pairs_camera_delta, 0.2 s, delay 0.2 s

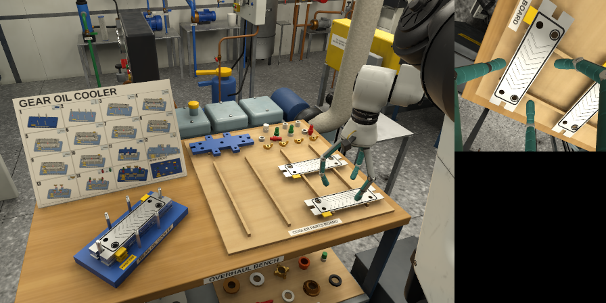R 323 91 877, 0 83 57, -32 -54 78, 85, tips 0 -50 200, 42 25 199, -42 25 200. Base. Camera 1483, 1 -83 -56

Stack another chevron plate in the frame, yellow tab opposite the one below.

position x=-2 y=+8 z=+5 grip=+1 thumb thumb_x=+0 thumb_y=+1 thumb_z=+0 index index_x=+0 index_y=+0 index_z=+0 middle middle_x=+0 middle_y=+0 middle_z=+0 | base forward=+0 left=+0 turn_left=+0.0
